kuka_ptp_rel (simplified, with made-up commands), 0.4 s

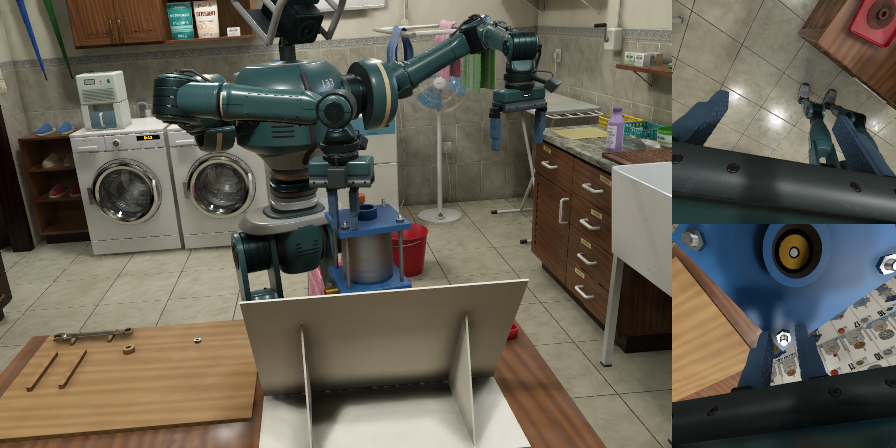R joints 105 22 -104 81 -74 84 93, 517 -89 1104, 0 1 -100, 60 80 0, 24. L joints -18 116 21 105 114 -85 23, 395 406 1168, 0 0 -100, 0 -100 0, 110. Torso joints 490. Base. Camera 1474 -508 1463, -87 37 -33, 41 91 -6

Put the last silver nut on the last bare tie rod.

R: PTP_REL {A1 1.54, A2 0.50, A3 1.68, A4 -0.10, A5 0.95, A6 2.63, A7 -7.58}
L: PTP_REL {A1 0.06, A2 -0.03, A3 -0.02, A4 0.04, A5 -0.02, A6 -0.02, A7 0.02}
